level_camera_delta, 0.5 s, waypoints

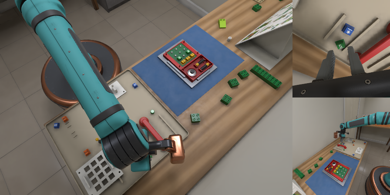R -14 592 68, 19 98 2, -7 -1 100, 27. Camera 646, -3 91 42, 100 3 0

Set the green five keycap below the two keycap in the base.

R503507499503588511500
